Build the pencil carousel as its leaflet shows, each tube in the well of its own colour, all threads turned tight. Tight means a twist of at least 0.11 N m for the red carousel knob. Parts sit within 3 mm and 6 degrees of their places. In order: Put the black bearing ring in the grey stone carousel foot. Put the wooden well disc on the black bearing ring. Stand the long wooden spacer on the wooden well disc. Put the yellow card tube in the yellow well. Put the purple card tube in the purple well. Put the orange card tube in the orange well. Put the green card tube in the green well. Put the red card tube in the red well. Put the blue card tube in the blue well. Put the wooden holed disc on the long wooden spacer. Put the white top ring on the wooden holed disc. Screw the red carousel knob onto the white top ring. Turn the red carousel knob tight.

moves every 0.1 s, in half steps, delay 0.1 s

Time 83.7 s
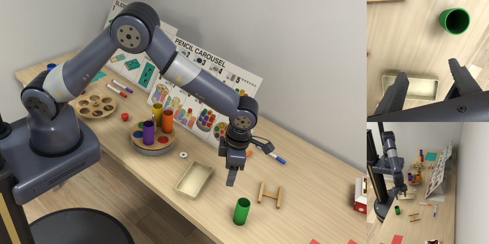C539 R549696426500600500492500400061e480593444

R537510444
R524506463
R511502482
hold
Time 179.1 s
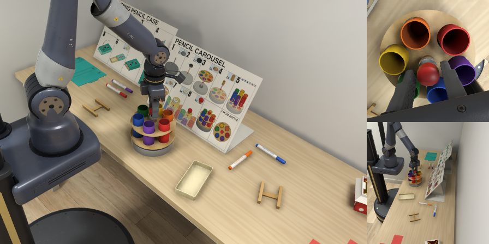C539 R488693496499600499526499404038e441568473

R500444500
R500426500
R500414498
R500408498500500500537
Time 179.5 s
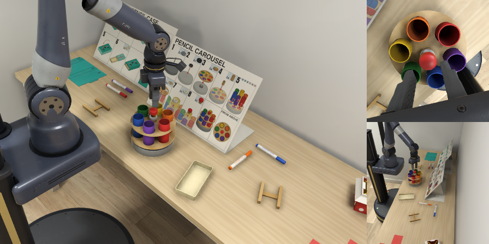C539 R488679496500600500526500404038e432565469

R500412500
R500422500
R500442500
R500462498
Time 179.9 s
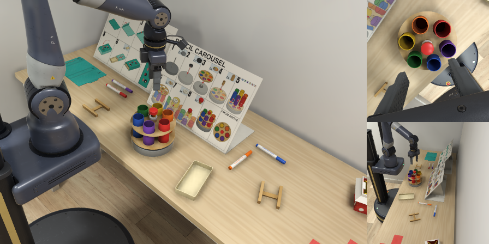C539 R488661496500600500526500404064e421563464

R500484498
R500494500
R500500500
hold
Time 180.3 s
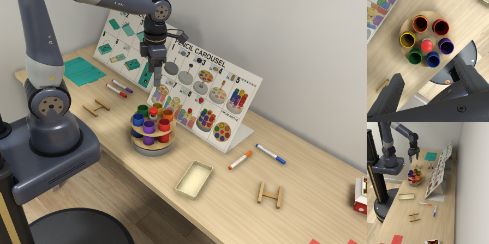C539 R488658496500600500526500404075e419563463

hold
hold
hold
hold
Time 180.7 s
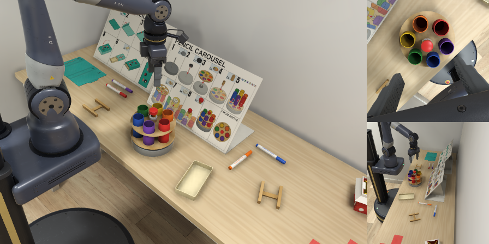C539 R488658496500600500526500404075e419563463

hold
hold
hold
hold
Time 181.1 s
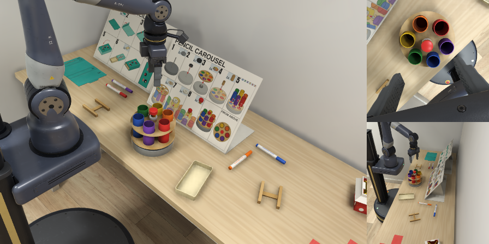C539 R488658496500600500526500404075e419563463

done
